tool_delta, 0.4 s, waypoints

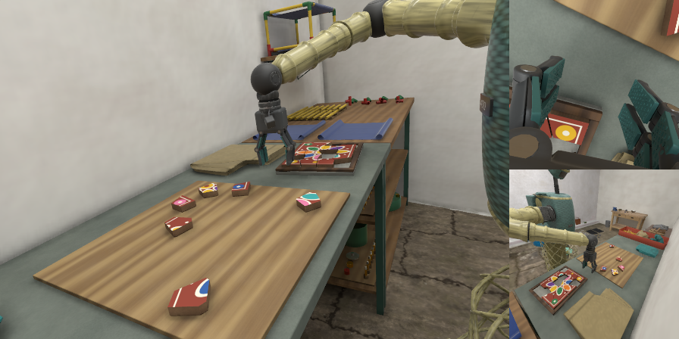R 30 270 902, 1 100 1, -92 1 38, 73. Base. Camera 344, -4 31 95, 99 13 0

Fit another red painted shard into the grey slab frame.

R613598497499501499500 B500500500
